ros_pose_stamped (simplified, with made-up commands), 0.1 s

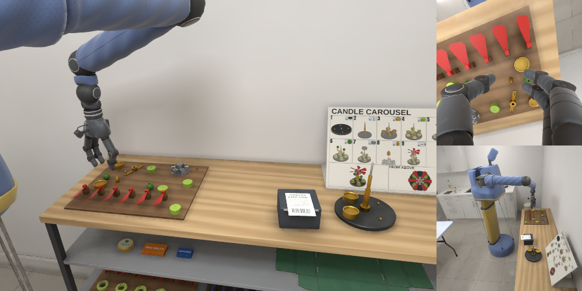R 627 161 121, 0 0 -100, 12 99 0, 54, tips 0 -39 177, 15 38 178, -15 37 178. Base. Camera -92 -703 638, 80 43 -41, 45 -89 -5
pose: {position: {x: 0.6273, y: 0.1614, z: 0.1207}, orientation: {x: 0.062, y: 0.998, z: -0.002, w: 0.002}}
gripper: {position: 0.0536}
thumb: {thumb_x: 0.0000, thumb_y: -0.0387, thumb_z: 0.1769}
index: {index_x: 0.0152, index_y: 0.0376, index_z: 0.1783}
middle: {middle_x: -0.0152, middle_y: 0.0372, middle_z: 0.1784}
base: {forward: 0.0000, left: 0.0000, turn_left: 0.000}

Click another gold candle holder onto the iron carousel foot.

pose: {position: {x: 0.6202, y: 0.1946, z: 0.1002}, orientation: {x: 0.040, y: 0.999, z: -0.002, w: 0.004}}
gripper: {position: 0.0535}
index: {index_x: 0.0152, index_y: 0.0375, index_z: 0.1784}
middle: {middle_x: -0.0152, middle_y: 0.0371, middle_z: 0.1785}
base: {forward: 0.0000, left: 0.0001, turn_left: 0.000}
